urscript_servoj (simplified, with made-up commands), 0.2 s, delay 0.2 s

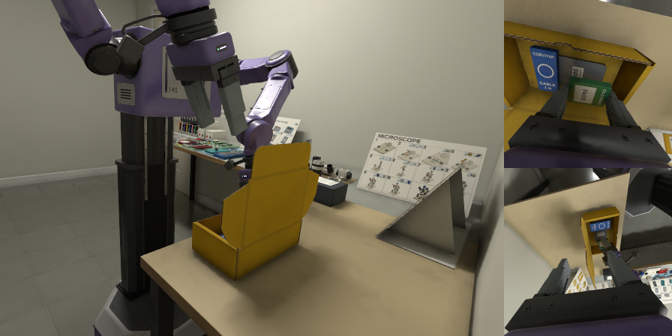R joints 142 38 19 86 3 -73 -63, 560 -277 1070, 4 43 -90, -99 10 0, 70. L joints 99 -4 50 79 -73 -57 95, 512 -57 826, 25 -2 -97, 9 100 0, 67. Torso joints 784. Base. Camera 857 -580 1106, -58 78 -25, 78 62 9
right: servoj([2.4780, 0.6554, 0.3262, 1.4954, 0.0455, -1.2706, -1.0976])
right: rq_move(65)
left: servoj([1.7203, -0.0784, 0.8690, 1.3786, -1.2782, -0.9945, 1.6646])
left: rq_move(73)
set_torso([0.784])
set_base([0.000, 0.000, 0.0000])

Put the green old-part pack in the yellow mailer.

right: servoj([2.4755, 0.6563, 0.3265, 1.4957, 0.0448, -1.2683, -1.0999])
left: servoj([1.6034, -0.1319, 0.8195, 1.2566, -1.3416, -0.9301, 1.6434])
left: rq_move(99)
set_torso([0.785])
set_base([0.000, 0.000, 0.0001])
